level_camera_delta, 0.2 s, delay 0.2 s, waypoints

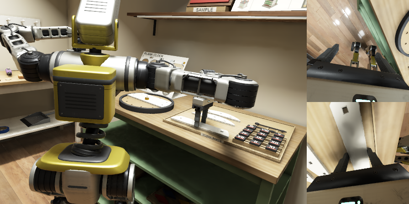R 240 356 914, 0 100 0, -63 0 -78, 56. L -359 217 1107, 0 100 0, 100 0 0, 110. Base. Camera 388, 2 29 96, 100 -8 0

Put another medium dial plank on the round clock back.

R512449531500486500490 L500499500 B500500500
